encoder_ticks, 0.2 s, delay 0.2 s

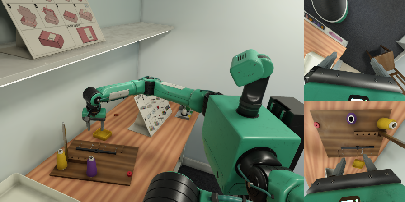R joints 87 43 -82 87 -101 103 -47, 658 -311 231, -1 -21 -98, 100 -1 0, 57. L joints 3 116 11 109 119 -94 21, 433 489 427, 0 0 -100, 0 100 0, 110. Torso joints 619. Base. Camera 491 679 881, -11 -89 -43, -99 8 8
3034,2539,1110,3040,894,3225,1510,57,2084,3372,2172,3284,3407,980,2292,110,619,0,0,2048

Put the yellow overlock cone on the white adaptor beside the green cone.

3052,2389,1078,2828,834,3161,1245,60,2085,3372,2171,3284,3407,979,2292,110,619,0,0,2048
